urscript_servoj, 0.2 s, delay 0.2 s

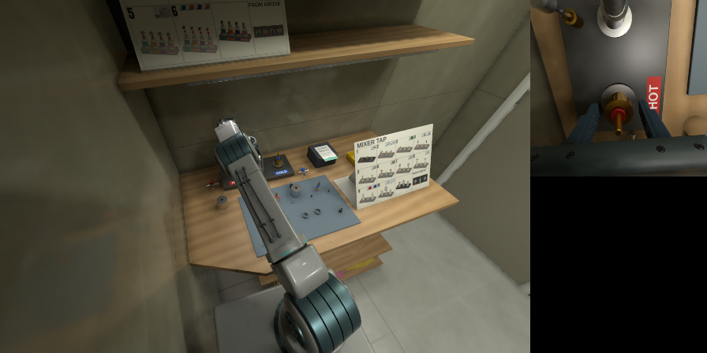R joints -14 67 -22 52 23 64 83, 747 62 78, 0 0 -100, -100 -4 0, 54. Torso joints 609. Base. Head -17 46. Camera 1 127 771, 67 -20 -72, -29 -96 0
servoj([-0.2463, 1.1754, -0.3813, 0.9057, 0.3932, 1.1200, 1.4453])
rq_move(130)
set_torso([0.609])
set_base([0.000, 0.000, 0.0000])
set_head([-0.2929, 0.8015])

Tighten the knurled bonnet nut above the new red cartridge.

servoj([-0.1750, 1.1576, -0.2040, 0.8999, 0.2092, 1.1023, 0.5936])
